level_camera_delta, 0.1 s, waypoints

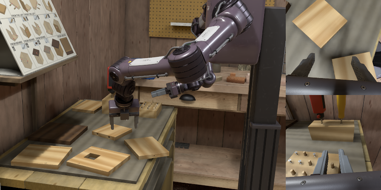R 68 502 1898, -95 31 0, 1 0 100, 22. L -61 505 1428, 0 88 48, 99 -5 10, 80. Base. Camera 595, 1 26 97, 100 -2 0

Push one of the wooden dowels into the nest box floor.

R499501500500500500500 L455527515494546501500 B500500500
